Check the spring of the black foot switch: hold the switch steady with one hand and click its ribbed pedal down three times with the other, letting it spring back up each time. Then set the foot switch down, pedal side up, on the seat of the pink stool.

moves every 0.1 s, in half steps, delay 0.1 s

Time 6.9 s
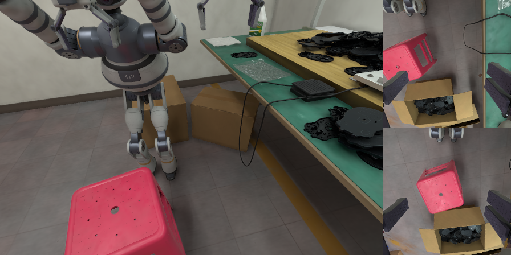C539 R435536378500600500600500506120e373499396 L526529386500600500600500506120e467495409

hold
L500502500
L503506503504502501500
L506516508511506505500
L511526511518510509500e526498495
L516536517526514511500e535494495
L521542521529518514500e543496493
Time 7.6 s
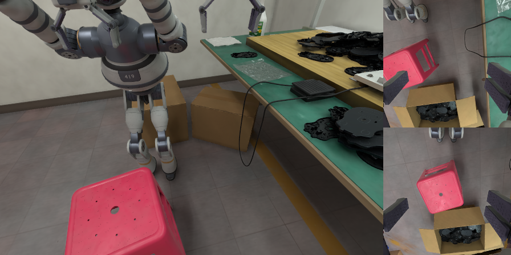C539 R435536378500600500600500506120e373499396 L527533387497600507600503502120e470495408

L522548525532524517500e552500492
L526552526538530521500e560502492
L530552525539538523500e566504494
L535550522537544525500e572506495
L541552518532550526500e575510498
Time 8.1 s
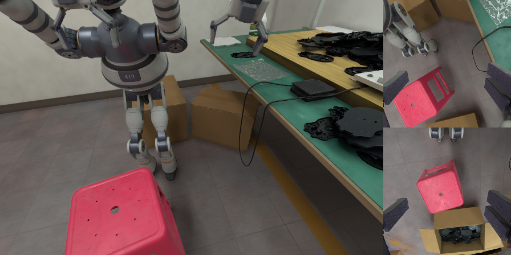C539 R435536378500600500600500506120e373498396 L534545394486591540596522482120e484495406

L545548509528556525500e578514503
L550548500522560525500e581518506
L555548488514562525500e584522511
L561544476506564524500e585524516
L562542463497562520500e583528521
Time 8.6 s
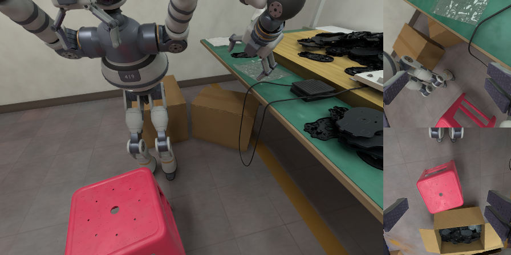C539 R435536378500600500600500506120e373499396 L546558395494575566568551447120e506500407

L566536456487560517500e582530527
L572528452480556513500e580534533
L577516449473548507500e577536538
L582508452468538503500e570538540
L587500464465530499500e566538546
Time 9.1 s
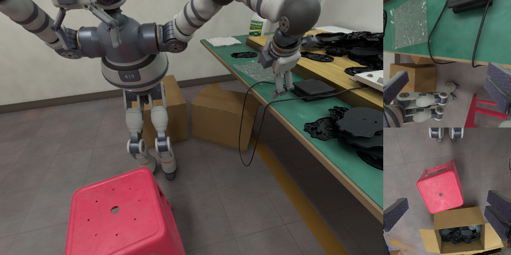C539 R435536378500600500600500506120e373498396 L564566384515583554525550417120e527509413

L591492478464522496500e563538549
L595488494464514494500e558538552
L599486509469506491500e549540549
L599488526472498490500e545540548
L593492539476494491500e539540546
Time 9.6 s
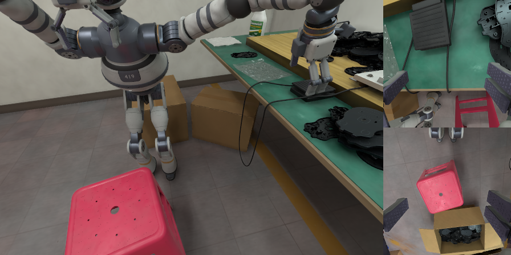C539 R435536378500600500600500506120e373499396 L591564380524595522511519403120e545522427

L584498549479492492500e533534545
L574502554485490494500e524534540
L563504555489488495500e517526534
L550506550491488495500e515522529
L539506540493490496500e512518524
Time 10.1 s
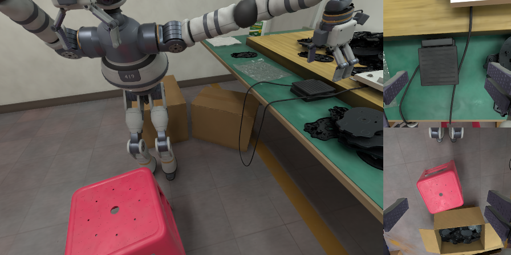C539 R435536378500600500600500506120e373499396 L609564393527596509520504402120e550529435

L525504528497494497500e508514515
L513504514
L505502505
L502500501501498498500
hold
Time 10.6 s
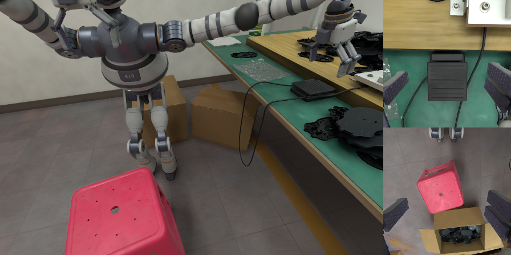C539 R435536378500600500600500506120e373498396 L615565399528596507524500403120e552532439

hold
L506516502499502502484
L513534506499502504500
L517556507499500504500
L517566507499500504500
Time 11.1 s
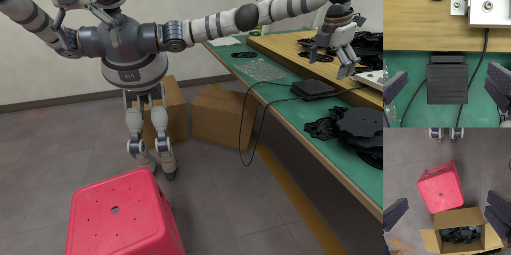C539 R435536378500600500600500506120e373498396 L617568400527596507524500403119e553533439

L512560503
L506544502
L502528501
L500516500
L500508500
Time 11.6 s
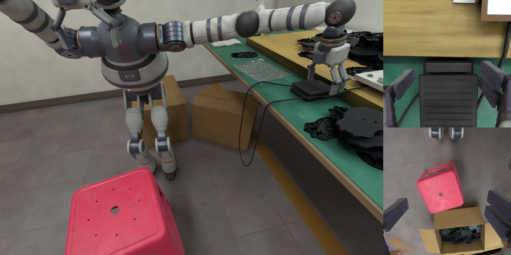C539 R435536378500600500600500506120e373498396 L619582401525596507524500403104e554538440

hold
L500500500
L500500500500500500482
hold
hold
hold
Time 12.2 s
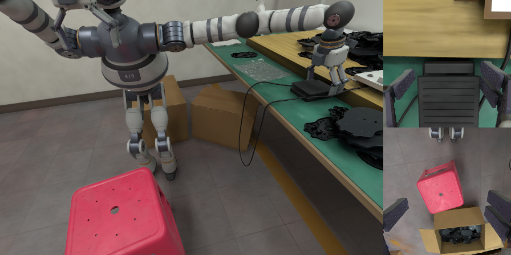C539 R435536378500600500600500506120e373498396 L619583401525597506525500403102e554539441

hold
hold
hold
L499502502502500501490
hold
hold
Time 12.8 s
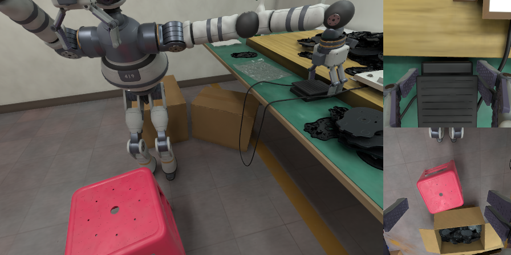C539 R435536378500600500600500506120e373498396 L619582401526596506524499403094e554538441

hold
hold
L501502502
hold
hold
L495502505502504501500
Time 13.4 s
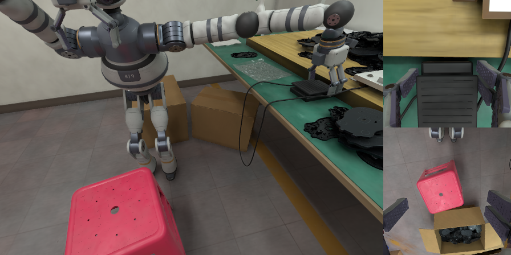C539 R435536378500600500600500506120e373498396 L619582401526596506524499403093e554539441

L488502507502510501500
L474502505502518501500
L462500504501524502500
L457500498501522502500
L456502494501518502500
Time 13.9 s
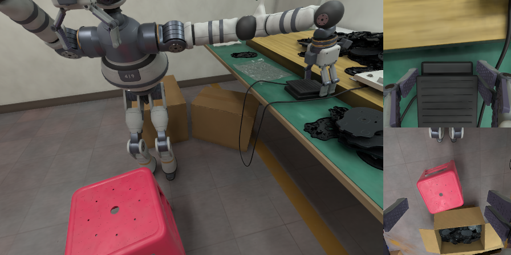C539 R435536378500600500600500506120e373498396 L614582401526596503512500401094e556543449

L465502492502512501500
L475502493501508502510
hold
hold
hold
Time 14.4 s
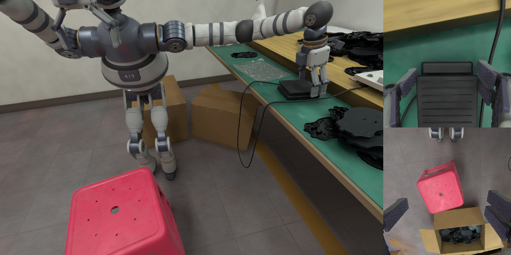C539 R435536378500600500600500506120e373498396 L607582400527596501504499400093e556547453

L498502499501502502500
hold
hold
L504502501500500506500
L508506500501500513500
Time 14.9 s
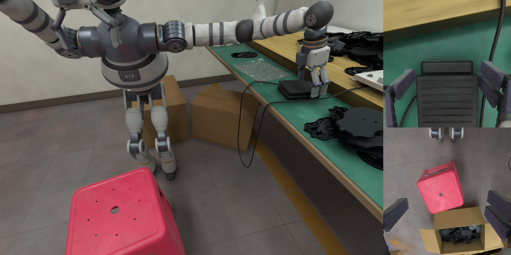C539 R435536378500600500600500506120e373498396 L607583400525597501503500400104e556547453

Re502500501 L515510500499500518500e497484466
L516510500498500520500
L514512502501500519500
L513504499500500515500
hold
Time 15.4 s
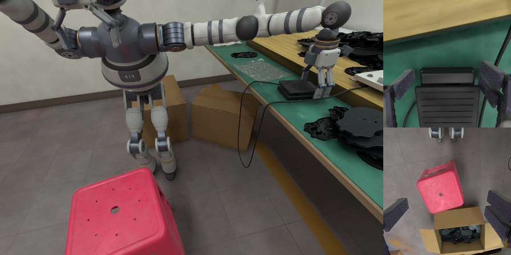C539 R435536378500600500600500506120e373498396 L611585400509600501503501400104e555542444

hold
L502500501
hold
hold
L500500500500500500460
L500500500500500500460
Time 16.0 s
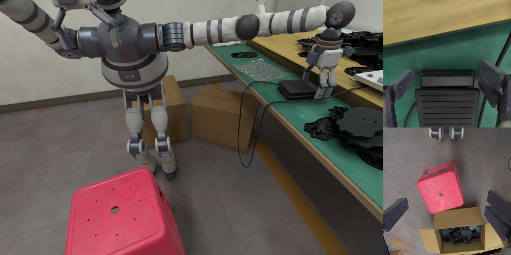C539 R435536378500600500600500506120e373498396 L611585400507600501503501400104e554540440

L500500500500500500460
hold
L500500500500500500460
L500502500500500500490
L500502500500500500490
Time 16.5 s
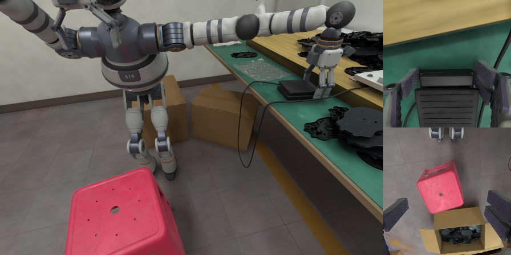C539 R435536378500600500600500506120e373498396 L611585400507600500503500400091e554540440

L500502500500500500490
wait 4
L500490500
L496474501
L484452498
L474438495
L471446494
L474464495
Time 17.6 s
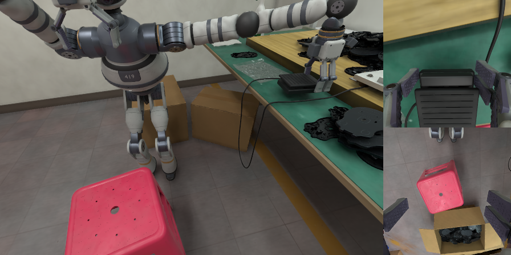C539 R435536378500600500600500506120e373498396 L609577400508600500503500400091e554538441

L484482498
L492492500
hold
hold
hold
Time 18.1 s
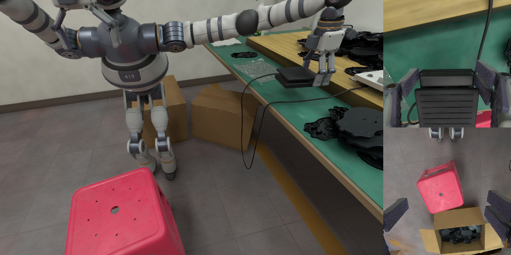C539 R435536378500600500600500506120e373498396 L605572399508600500503500400091e554537442

hold
hold
hold
hold
hold
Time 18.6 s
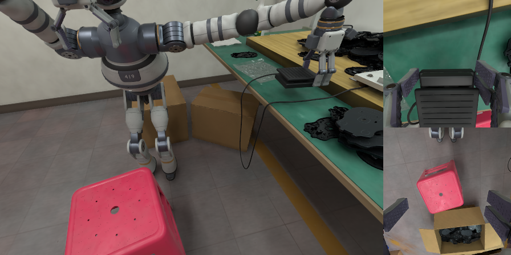C539 R435536378500600500600500506120e373498396 L605572399508600500503500400091e554537442

hold
hold
hold
hold
R498506499501502498460 L485498494499498502500
R497514497499502496460 L466498486
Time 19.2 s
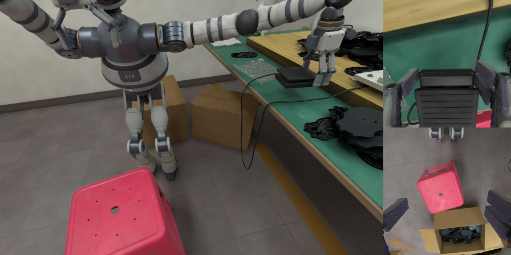C539 R435536378500600500600500506120e373498396 L605572399508600500503500400091e554537442

R495528495498504493460 L436500476499496502500
R494540490497506489500 L414500467501494504500
R493552488496508484460 L401500462501494504500
R490562485497510481460e445532480 L395500460501494504500
R490568485497510481460e443538480 L393502460499494504500
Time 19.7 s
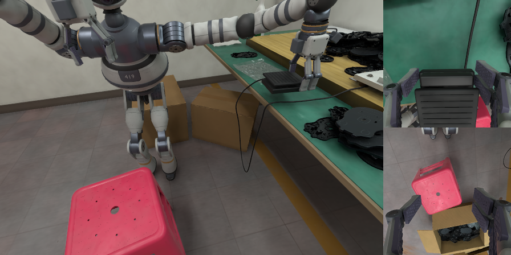C539 R434544376507600497600493502079e365501394 L589573392508600501508500400091e556541447

R490570483495510480460e444538484 L395502458498494506500
R490570483495512480460e445538489 L394506458501494504500
R490570483496512478460 L395514460501494504500
R490570483496512478460 L396524463501494504500
R490570483495510480461 L398532463499494504500
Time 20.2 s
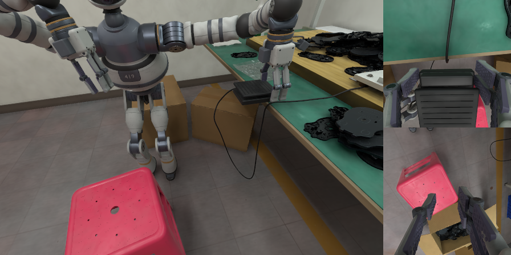C539 R432563372525596492596474492039e351511391 L561575381509600501514500401091e555540444

R488570482495510480500e453544497 L402544466499494502500
R488570482495512480500e457548496 L407554470
R490570485495512480500e459548499 L413560471501496502500e489502457
R490570483495512480500e463548500 L416566474499494502500
R488572482495512480500 L418572475499494502500
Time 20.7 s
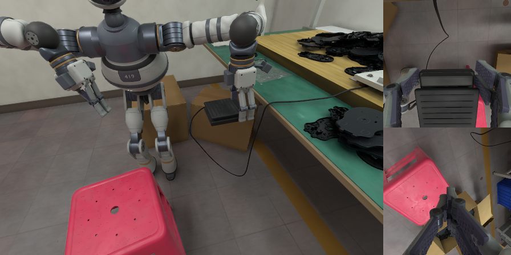C539 R429582367541590485589457484000e340523390 L537588372510600502519501402091e553538435

R488570482495512480500 L418572475499496502500
R488572482495510480500 L417572477499496502500
R488572482495510480500 L417572477499496502500
R488570482495512480500 L418572475499496502500
R488570482495512480500 L420574475499496502500e457520432
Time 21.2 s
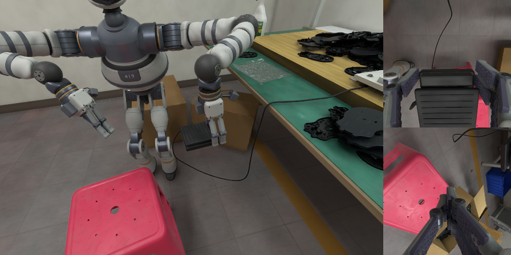C539 R427600363555580477577441478000e331536390 L516607366511599503524501403091e546538420

R489572480493512479500 L420572475498496501500e452528433
R489572480493512479500 L418572475498496501500e446532433
R491572481495512480500 L418572475498496501500e439532435
R493570479495512482500 L420572475499496502500e436538440
R502570478494512484500 L422574476499496502500e429546443
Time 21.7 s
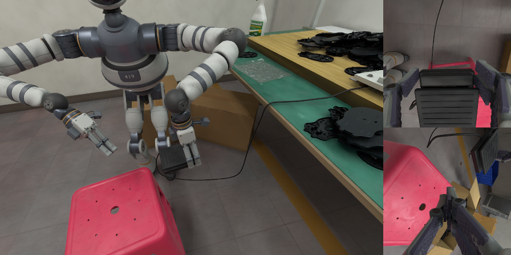C539 R425619359566568468563427474000e326556394 L495627360513599504528501404091e532545401

R511570476494510484500 L427578478498496501500e431550451
R527562477496508486500e522594519 L445580482498498501500e441552467
R538552475496508491500e533590516 L463580490498498501500e453554481
R541536478e538570506 L481566495
R538524484e535550500 L492550498
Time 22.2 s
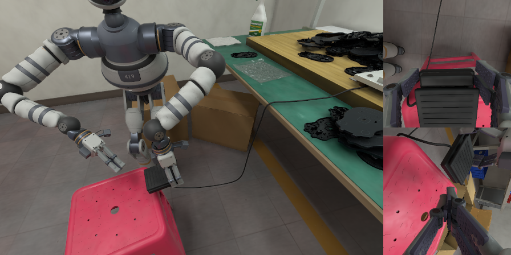C539 R430635353572558461550418472000e329578398 L479648355514599506531501405091e516558391

R529514487e528530497 L498530499
R519508491 L501516498
L500508500
hold
L500502500
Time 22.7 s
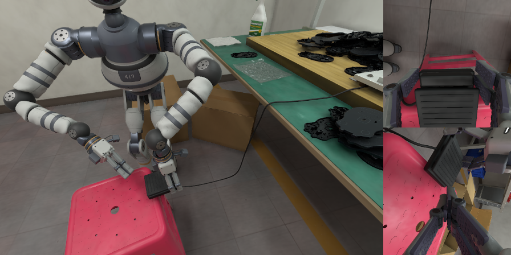C539 R436639351572557460550418472000e335585398 L478656355512599504531501405091e514563391

hold
hold
hold
hold
hold
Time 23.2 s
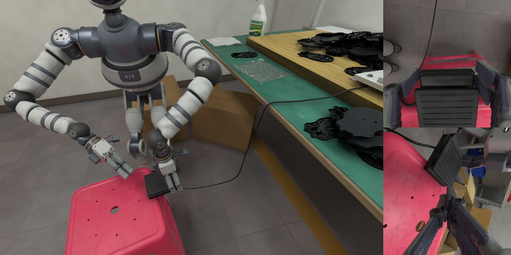C539 R436639351571557460550418472000e335585398 L478656355512599504531501405091e514563391

hold
hold
hold
hold
R516504496
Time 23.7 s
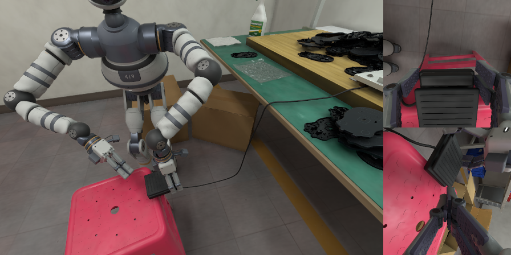C539 R436639351571557460550418472000e335585398 L478656355512599504531500405091e514563390

R533508493
R557512491
R568516488
R566522487
R553526490
